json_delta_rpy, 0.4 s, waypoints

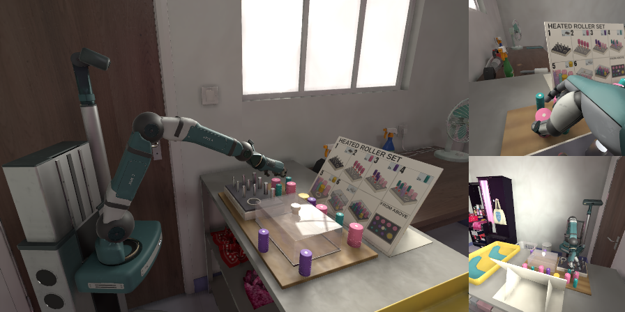R 615 354 101, 12 63 -76, 98 -19 0, 32, tips 15 15 124, 16 79 125, 6 44 74. Base. Camera 501 -704 550, -6 95 -32, 100 5 -2

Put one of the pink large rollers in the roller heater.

{"arm": {"position": {"x": 2.1, "y": -2.1, "z": -8.6}, "grip": 0.31, "thumb": {"thumb_x": 0.0, "thumb_y": 2.0, "thumb_z": 0.0}, "index": {"index_x": 0.0, "index_y": -1.0, "index_z": 0.0}, "middle": {"middle_x": 0.0, "middle_y": 0.1, "middle_z": -0.3}}, "base": {"forward": -0.3, "left": 0.0, "turn_left": 0.0}}
